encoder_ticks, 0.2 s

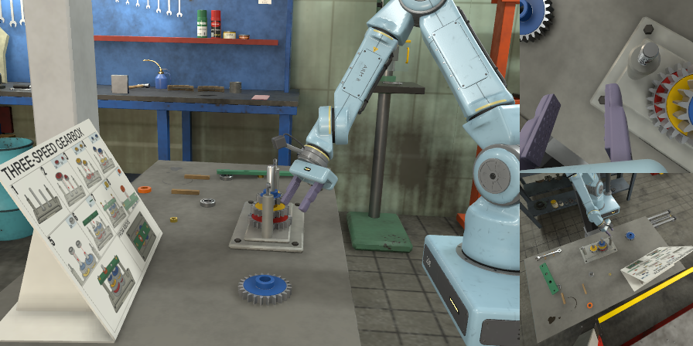R joints 57 33 41 133 75 17 33, 486 -66 111, 48 43 -77, 66 -75 -1, 46. Torso joints 513. Base. Camera 486 965 448, 6 -96 -26, -100 -7 2
2696,2427,2516,3562,2906,2246,2427,46,513,0,0,2048

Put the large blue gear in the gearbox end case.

2611,2441,2496,3537,2810,2268,2478,46,513,0,0,2048
